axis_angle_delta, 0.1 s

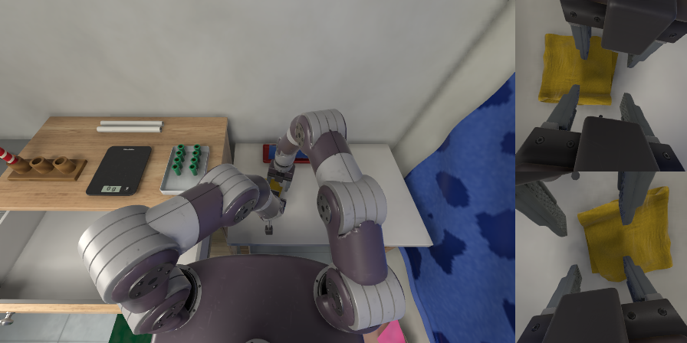R 483 -84 50, -8 8 -99, 28 96 5, 67. L 409 -60 57, 55 -11 -83, -28 -96 -6, 65. Base. Head 0 55. Camera 15 -1 823, 57 0 -82, 0 -100 0

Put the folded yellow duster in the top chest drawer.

right position: 0.0 0.0 -0.4
left position: 0.1 -0.1 -0.4; rotation: 0.05 -1.00 -0.05 0.2
base: 0.0 0.0 0.0
head: 0.1 0.0
